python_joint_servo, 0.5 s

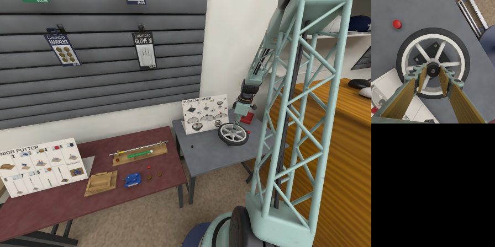R joints 34 39 112 0 29 -80, 619 -394 142, 0 0 -100, -72 70 0, 35. Torso joints 161. Camera 60 185 798, 72 -23 -66, -30 -95 0
arm.servo_j([0.590, 0.672, 1.961, 0.002, 0.508, -1.390])
arm.gripper.move(0.035)
torso.move(0.161)

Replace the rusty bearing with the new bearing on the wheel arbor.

arm.servo_j([0.590, 0.672, 1.960, 0.002, 0.509, -0.548])
arm.gripper.move(0.000)
